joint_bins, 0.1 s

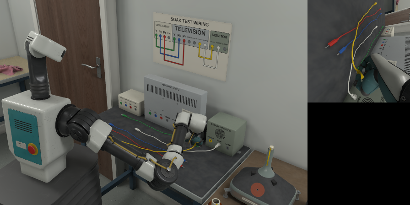R joints 17 56 102 69 -72 -79, 514 -466 861, 47 -37 -80, 28 92 -26, 0, tips 18 36 105, 19 57 107, 6 45 62, -10 44 55, -22 42 50. Torso joints 272. Base. Camera -680 -802 1703, 81 39 -44, 44 -90 0

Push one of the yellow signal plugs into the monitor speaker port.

127 130 130 129 129 129 0 128 128 128 128 128 128 128 128 128 128 128 128 128 128 128 128 132 126 128
